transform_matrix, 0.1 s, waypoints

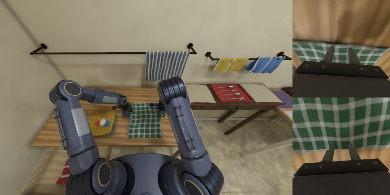R 486 -107 856, 0 10 -99, 100 0 0, 43. L 487 138 859, 0 -18 -98, 100 0 0, 43. Base. Head 0 49. Camera 52 1 1597, 66 0 -75, 0 -100 0
right matrix: 0.002 1.000 0.004 0.486 0.995 -0.003 0.104 -0.107 0.104 0.004 -0.995 0.856; gripper: 0.043
left matrix: 0.003 1.000 0.003 0.487 0.984 -0.003 -0.177 0.138 -0.177 0.004 -0.984 0.859; gripper: 0.043
base: 0.000 0.000 0.000
head: 0.000 0.851

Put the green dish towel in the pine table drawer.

right matrix: 0.009 1.000 0.005 0.486 0.995 -0.010 0.103 -0.106 0.103 0.004 -0.995 0.856
left matrix: 0.017 1.000 -0.001 0.487 0.985 -0.017 -0.174 0.138 -0.174 0.002 -0.985 0.860
base: -0.001 0.000 0.001
head: -0.002 0.851
